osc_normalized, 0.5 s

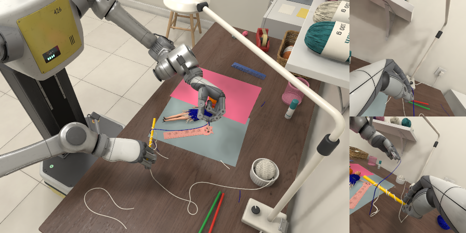R 620 -187 128, 24 34 -91, 92 23 33, 3, tips 17 41 134, 25 60 135, 7 61 135, -11 56 132. L 753 -32 219, 30 -81 -50, -94 -34 -1, 0, tips 19 -46 121, 20 -56 122, 7 -48 68, -11 -47 60. Camera 904 -530 833, -31 58 -76, 88 48 0

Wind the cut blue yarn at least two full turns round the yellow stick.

[0.000, 0.000, 0.000, 0.000, 0.000, 0.000, 1.00, 0.000, 0.000, 0.000, 0.000, 0.000, 0.000, 0.000, 0.000, 0.000, 0.000, 0.000, 0.000, -0.058, 0.138, -0.684, 0.000, 0.000, 0.000, 1.00, 0.000, 0.000, 0.000, 0.000, 0.000, 0.000, 0.000, 0.000, 0.000, 0.000, 0.000, 0.000]
